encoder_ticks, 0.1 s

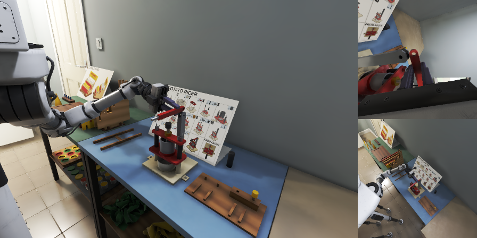R joints -58 55 75 119 -122 -67 -39, 611 -204 245, -23 -94 -24, -6 -24 97, 19. Torso joints 642. Base. Camera 66 -458 456, 85 37 -38, 42 -91 6
1393,2674,2898,3405,663,1288,1602,19,642,0,0,2048

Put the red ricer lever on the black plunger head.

1391,2673,2901,3406,666,1290,1600,0,642,0,0,2048
